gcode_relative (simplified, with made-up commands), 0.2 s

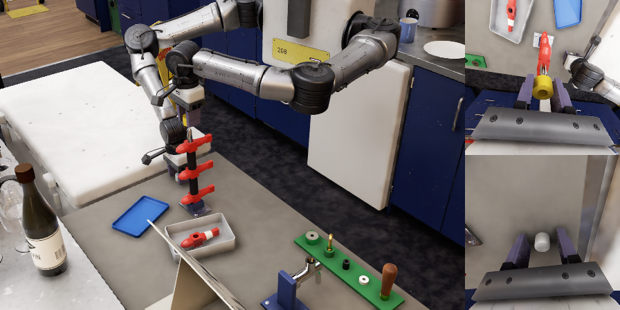R 456 -205 -14, 0 0 -100, -24 -97 0, 49. L 527 -65 281, -1 1 -100, -24 -97 0, 31. Base. Camera 1384 805 974, -64 -53 -56, -63 77 -2

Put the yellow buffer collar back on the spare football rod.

T2 G91 G1 X0.8 Y-1.2 Z-1.7 A0.0 B0.0 C0.0 S0.0
